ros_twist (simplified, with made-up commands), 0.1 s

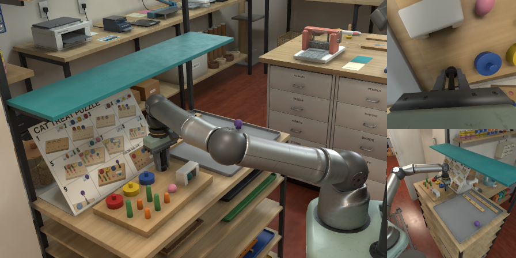R 629 -93 43, 1 0 -100, 56 83 0, 26. Base. Camera 192 1165 832, 22 -87 -44, -97 -22 -5

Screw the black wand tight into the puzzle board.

twist: {linear: {x: 0.004, y: 0.001, z: 0.000}, angular: {x: 0.00, y: 0.00, z: 0.00}}
gripper: {position: 0.041}
cmd_vel: {linear: {x: 0.000, y: 0.000}, angular: {z: 0.00}}
